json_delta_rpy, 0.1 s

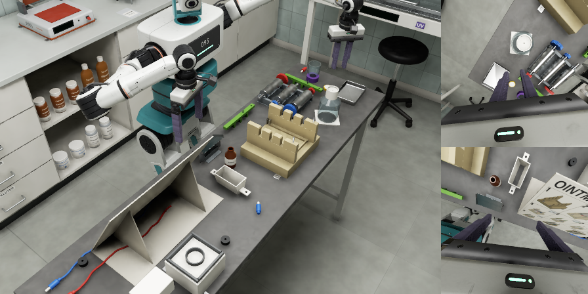R 320 -319 224, 0 0 -100, 18 -98 0, 128. L 558 357 210, 0 0 -100, -72 -69 0, 32. Base. Camera 1046 -1166 1122, -43 61 -66, 82 58 0

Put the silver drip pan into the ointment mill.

{"left": {"position": {"x": 5.1, "y": 10.8, "z": -8.1}, "rotation": {"roll": -0.2, "pitch": 0.3, "yaw": 8.4}}}
